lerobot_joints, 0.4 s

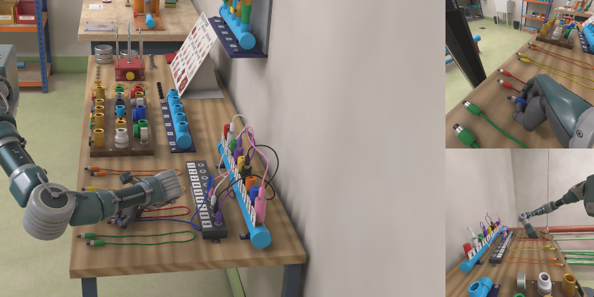R joints 48 53 -63 92 111 -91 -56, 375 -180 -1, -50 -8 -86, -14 99 0, 1, tips 18 34 106, 18 57 108, 6 43 65, -10 40 59, -21 40 53. Torso joints 647. Base. Camera 369 -1564 915, 18 88 -44, 98 -18 5
{"j1.pos": 47.9, "j2.pos": 53.5, "j3.pos": -62.7, "j4.pos": 92.3, "j5.pos": 111.5, "j6.pos": -90.8, "j7.pos": -56.1, "grip.pos": 1, "thumb_x.pos": 17.8, "thumb_y.pos": 34.3, "thumb_z.pos": 106.2, "index_x.pos": 18.4, "index_y.pos": 57.4, "index_z.pos": 108.4, "middle_x.pos": 6.4, "middle_y.pos": 43.4, "middle_z.pos": 65.4, "ring_x.pos": -9.5, "ring_y.pos": 40.4, "ring_z.pos": 58.6, "little_x.pos": -21.2, "little_y.pos": 40.0, "little_z.pos": 53.1, "t1.pos": 646.9, "forward.pos": 0.0, "left.pos": 0.0, "turn_left.pos": 0.0}

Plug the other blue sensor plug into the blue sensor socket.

{"j1.pos": 49.8, "j2.pos": 54.6, "j3.pos": -61.2, "j4.pos": 94.9, "j5.pos": 113.2, "j6.pos": -92.7, "j7.pos": -53.0, "grip.pos": 0, "thumb_x.pos": 18.8, "thumb_y.pos": 48.3, "thumb_z.pos": 98.3, "index_x.pos": 21.4, "index_y.pos": 42.4, "index_z.pos": 99.5, "middle_x.pos": 6.4, "middle_y.pos": 44.4, "middle_z.pos": 62.4, "ring_x.pos": -10.5, "ring_y.pos": 42.1, "ring_z.pos": 56.0, "little_x.pos": -21.2, "little_y.pos": 41.0, "little_z.pos": 51.1, "t1.pos": 646.9, "forward.pos": -0.1, "left.pos": 0.0, "turn_left.pos": 0.0}
